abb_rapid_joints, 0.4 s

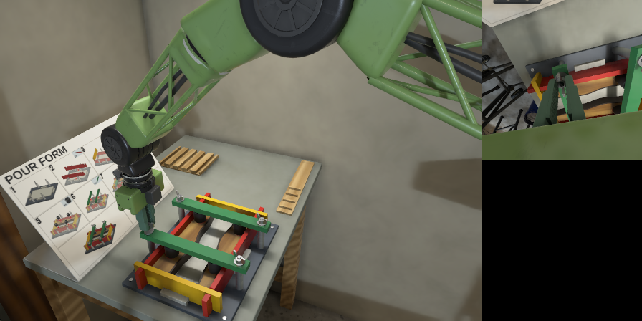R joints -17 66 67 0 46 -9, 1031 296 109, 0 0 -100, 44 -90 0, 15. Torso joints 862. Base. Camera 417 516 663, 66 -55 -51, -65 -76 0
MoveAbsJ [-17.0,66.4,67.4,-0.1,46.1,-9.1], vmax, fine, tool0;
g_MoveTo 14.6;
Set_torso [861.6];
Set_base [0.0,0.0,0.0];

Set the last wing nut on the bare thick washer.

MoveAbsJ [-17.0,66.7,67.3,-0.1,45.8,-8.3], vmax, fine, tool0;
g_MoveTo 0.0;
Set_base [0.0,0.1,0.0];
